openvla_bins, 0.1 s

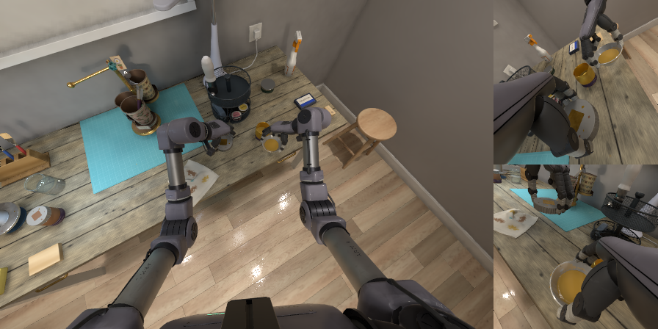R 113 -89 737, -22 61 76, -81 -55 21, 74, tips 15 4 124, 25 95 126, 5 91 126, -12 43 55, -28 40 51. L -94 -89 683, 0 36 93, -67 69 -27, 67, tips 15 -6 124, 24 -87 125, 5 -89 125, -12 -43 56, -28 -40 51. Base. Camera 754, 0 -36 -93

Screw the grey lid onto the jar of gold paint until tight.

128 133 138 128 127 127 156 128 128 128 128 128 128 128 128 128 128 128 128 128 128 128 128 128 128 128 128 128 136 128 128 128 128 128 128 128 128 128 128 128 128 128 128 128 128 128 128
